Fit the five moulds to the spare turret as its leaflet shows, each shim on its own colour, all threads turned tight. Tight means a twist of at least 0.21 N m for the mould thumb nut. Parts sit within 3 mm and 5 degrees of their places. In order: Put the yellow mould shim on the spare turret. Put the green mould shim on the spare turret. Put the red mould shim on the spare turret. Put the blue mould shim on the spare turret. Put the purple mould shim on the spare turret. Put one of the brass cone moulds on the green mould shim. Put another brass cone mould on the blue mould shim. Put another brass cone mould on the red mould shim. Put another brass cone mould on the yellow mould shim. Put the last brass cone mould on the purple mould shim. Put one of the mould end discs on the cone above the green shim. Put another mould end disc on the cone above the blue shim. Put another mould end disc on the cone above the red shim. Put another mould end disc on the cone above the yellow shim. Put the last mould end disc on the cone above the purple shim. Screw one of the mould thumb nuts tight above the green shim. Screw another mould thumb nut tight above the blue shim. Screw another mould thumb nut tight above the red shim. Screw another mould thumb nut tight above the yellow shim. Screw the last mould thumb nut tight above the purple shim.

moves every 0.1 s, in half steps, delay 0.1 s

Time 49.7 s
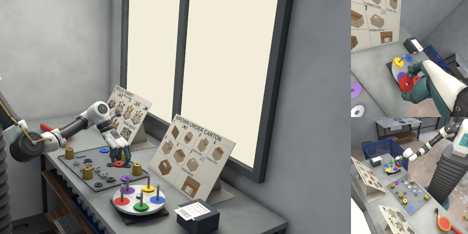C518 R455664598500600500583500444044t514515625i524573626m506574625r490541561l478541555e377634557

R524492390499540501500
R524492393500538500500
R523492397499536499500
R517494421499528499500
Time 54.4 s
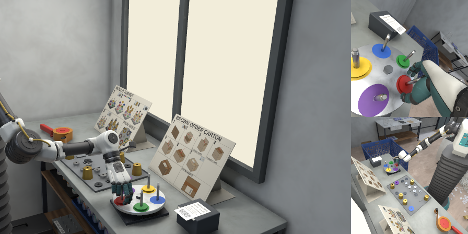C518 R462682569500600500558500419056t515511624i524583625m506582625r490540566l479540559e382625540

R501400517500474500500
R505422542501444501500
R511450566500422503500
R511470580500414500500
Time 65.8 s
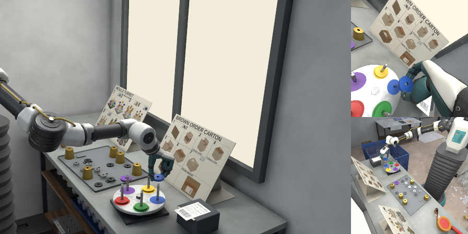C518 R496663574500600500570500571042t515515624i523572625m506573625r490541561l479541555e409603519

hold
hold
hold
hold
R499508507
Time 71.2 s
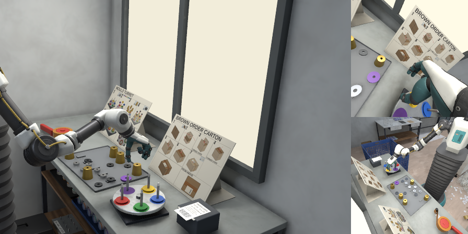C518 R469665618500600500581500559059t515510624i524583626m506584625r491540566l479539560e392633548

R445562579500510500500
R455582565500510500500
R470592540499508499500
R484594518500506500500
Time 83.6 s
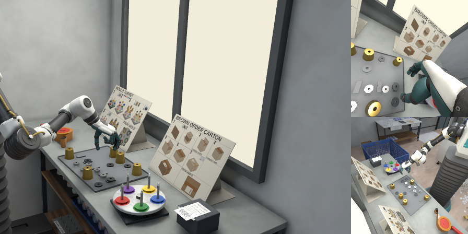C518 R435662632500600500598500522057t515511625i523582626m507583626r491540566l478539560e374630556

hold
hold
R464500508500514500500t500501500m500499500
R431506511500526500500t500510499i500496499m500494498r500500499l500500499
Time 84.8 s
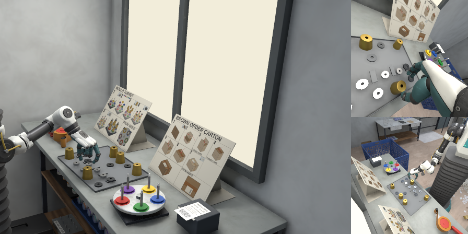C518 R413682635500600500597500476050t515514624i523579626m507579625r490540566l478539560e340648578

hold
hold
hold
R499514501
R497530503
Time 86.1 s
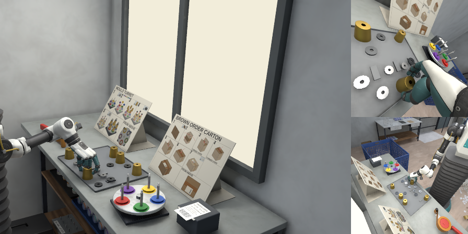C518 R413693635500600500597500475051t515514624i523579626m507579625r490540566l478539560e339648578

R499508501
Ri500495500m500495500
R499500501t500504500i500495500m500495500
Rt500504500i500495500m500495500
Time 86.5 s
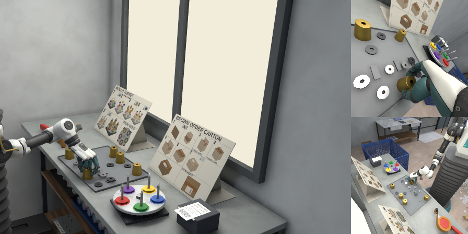C518 R413694635500600500597500475038t515520624i524573626m507573625r490540566l478539560e338648578

Rt500499500i500499500m499500500
Rt501513497i499494498m499495498r500500499l501500498
Rt502527493i499487497m499489496r500500497l501500497
Rt504536487i498482495m500484494
R499496501r500500497l501500497
R499488501t504535487i498481495m500483494r500500497
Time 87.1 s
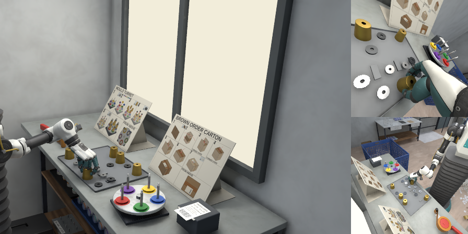C518 R413694635500600500597500475034t515523624i524571625m506571625r490540563l479539557e338648578

R499478501m500482494r500500497l501500498
R500466500500502500500r500500497l500500498
R501456499499504499500i497480494r500500497l500500498
R507434493499512499500
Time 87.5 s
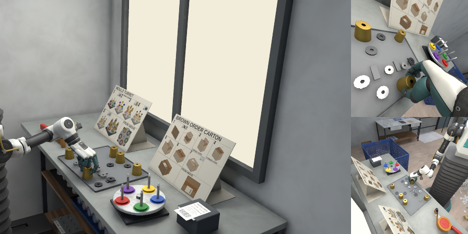C518 R413691634499600500597500474033t515523624i525571625m506571625r491540560l479539554e339648578

R515418484500520500500r500501498l500501498
R534410466500526500500
R548416449500528500500
R562424434500530500500r499501499l500501499
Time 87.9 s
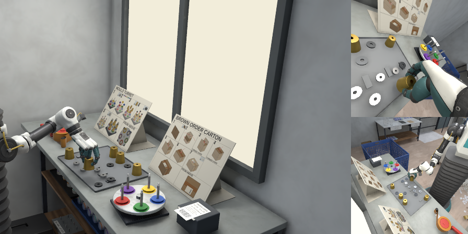C518 R416679631500600500593500464033t515523624i525571625m506571625r491540558l479540552e345647578

R568436427500532500500
R572448420497532500500
R575456420497532500500r500502499l500501499
R576462418499532499500
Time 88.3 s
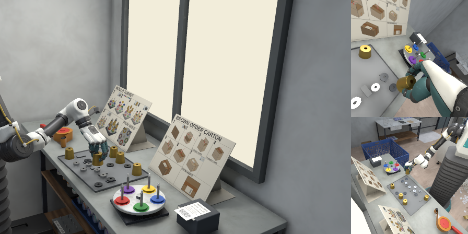C518 R430667617499600500584500445033t515523624i525571625m506571625r490541557l478541551e365639566

R576468418500530500500
R576470415500530500500
R579472415499532499500
R578476417499532499500
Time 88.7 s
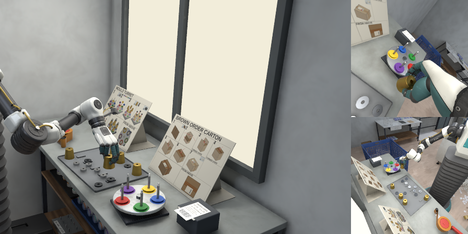C518 R445662601499600500570501429033t515523624i525571625m506571625r490543556l478542551e384618550

R578480417499532499500
R579482415499532499500
R581484416499530499500
R581484416499530499500
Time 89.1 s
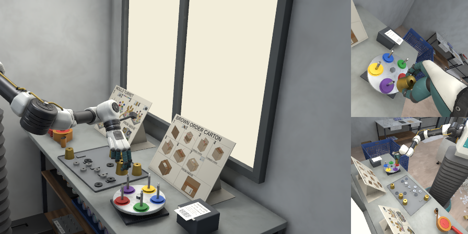C518 R463660581499600500551500414033t515523624i525571625m506571625r490543556l478542551e395597544

R579486415499530499500
R572490420500530500500
R560492430499526499500
R534494456499516499500
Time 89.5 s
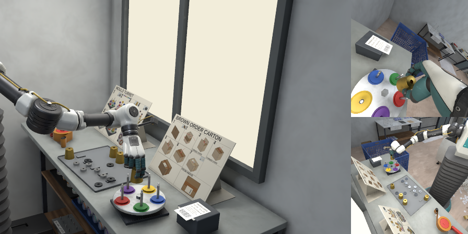C518 R479658565499600500532501405033t515523624i525571625m506571625r490543556l478542551e397604554

R510494482
hold
hold
hold
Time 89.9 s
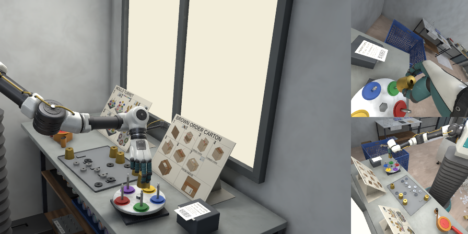C518 R482658561499600500527500404033t515523624i525571625m506571625r490543556l478542551e397605557

hold
hold
R493492502
R492490500
hold
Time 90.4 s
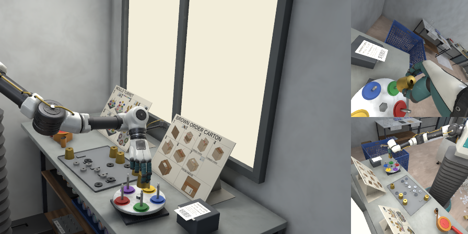C518 R482659561499600500528500404033t515523624i525571625m506571625r490543556l478542551e397605556

hold
hold
R496502496
R494512492
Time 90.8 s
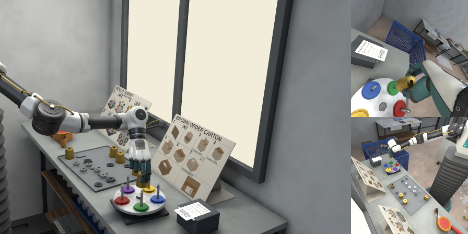C518 R481658561499600500528500404033t515523624i525571625m506571625r490543556l478542551e397604556

R494514492
R496510496
R496506502
R494508500
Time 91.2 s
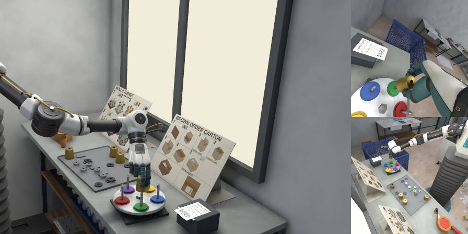C518 R481663560499600500528500404033t515523624i525571625m506571625r490543556l478542551e396607558

R494514500
R494524500
R496538502
R496548502
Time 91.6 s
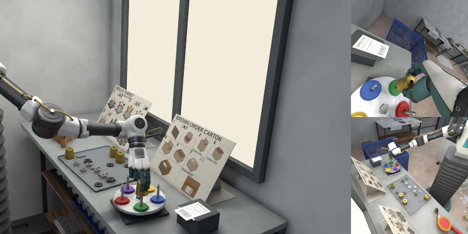C518 R481667560499600500528500404033t515523624i525571625m506571625r490543556l478542551e396609560

R496548502
R494540500
R494526500
R494516500
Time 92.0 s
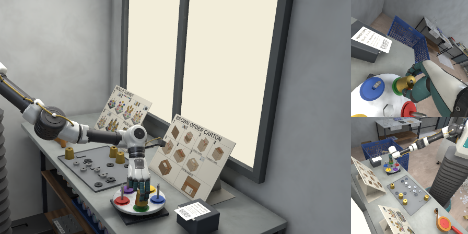C518 R481678560499600500528500404033t515523624i525571625m506571625r490543556l478542551e395614567

hold
R494496500
hold
hold
R494494500t501518496i498489498m500490497
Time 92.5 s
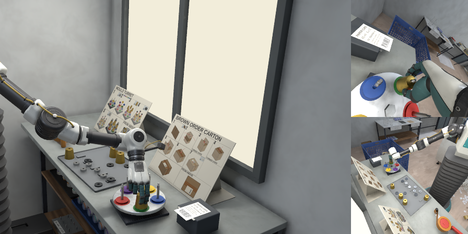C518 R481680560499600499528500404033t515523624i525571625m506571625r490543556l478542551e394615570

R496494499t499500500i500499500m500499500
Rt500498500i500502500m500502500
Rt500497500i500504500m500504500
Rt500491500i500510500m500510500r500499502l500499501
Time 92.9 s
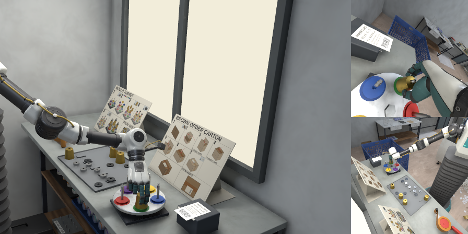C518 R481680560499600499528500404038t515520624i525573626m506573626r490543556l478542551e395615571

Ri499508500m500508500r500497503l501498505
Rt500496500i499504500m500504500r500498506l500499504
Ri499500500r500499504l501498504
Rm500499500l500499504
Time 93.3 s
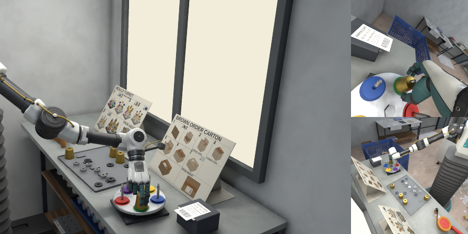C518 R481680560499600500528500404053t515513624i524580626m506581626r490540561l478540555e395615571

Rt500501500r500500502l501499504
R496480502r500500502
R496456502r500500502
R495434509500494500500r500500502
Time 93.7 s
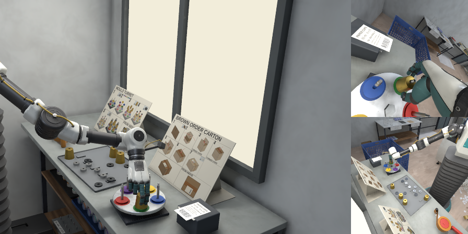C518 R481678560499600500528500404052t515513624i524580626m506580626r490540563l479539559e395615570

R492422527500478500500r500500502
R486424552500464500500
R480444585500450500500
R477468609501442501500
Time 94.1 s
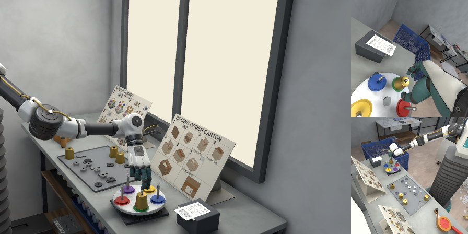C518 R480664569500600499547499412052t515514624i524580626m506580626r490540566l479539559e394608555

R477486624501436501500
R478494623501438501500
R478498626501436501500
R480500624500438500500
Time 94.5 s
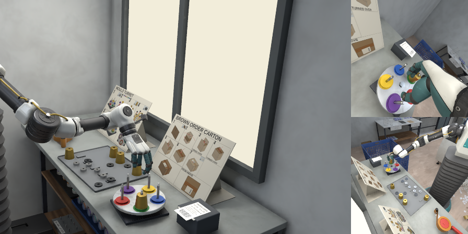C518 R476662590499600499576500435052t515514624i524580626m506580626r490540566l479539559e392612556

R478504623501438499500
R478506623501438499500
R478510623503436500500
R480514621503436500500
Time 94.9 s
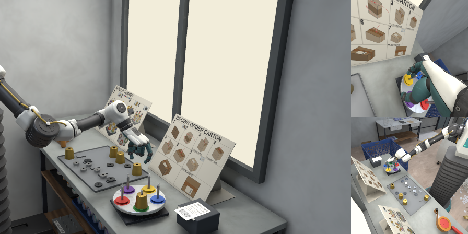C518 R473664615500600499596500473052t515514624i524580626m506580626r490540566l479539559e388621566

R479522619500438500500
R479530616500438500500
R480542612501438499500
R481556599503438500500
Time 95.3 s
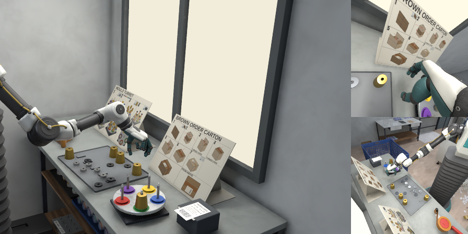C518 R469670641499600499598501520052t515514624i524580626m506580626r490540566l479539559e383629584

R484572574501442499500
R490570544501454499500
R495544517501474499500
hold
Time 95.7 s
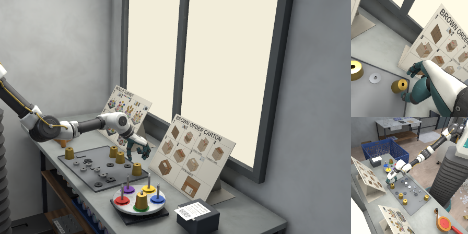C518 R467683652500600500587500549052t515514624i524580626m506580626r490540566l479539559e381629592

hold
R496496496
R497498497
R497508497
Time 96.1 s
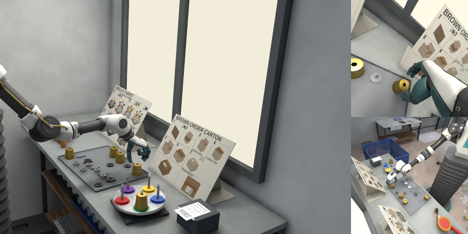C518 R467683652500600500586500550052t515514624i524580626m506580626r490540566l479539559e381629592

R497524497
R497534497499498501500
R497536497
R499528499
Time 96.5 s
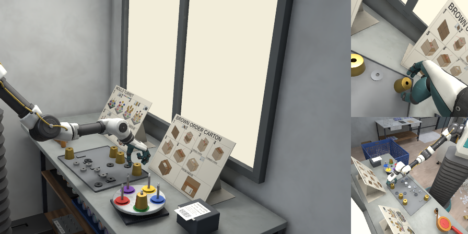C518 R468689651499600500586501551052t515514624i524580626m506580626r490540566l479539559e381630594

R496520499
R497508500
hold
R499496499
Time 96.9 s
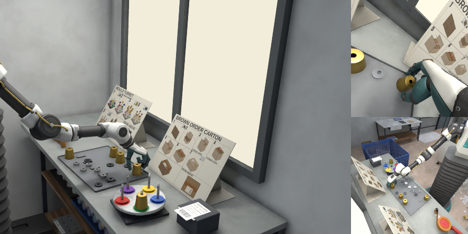C518 R467693651499600500586501551052t515514624i524580626m506580626r490540566l479539559e380629596

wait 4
R499496499
R500496497
hold
hold
hold
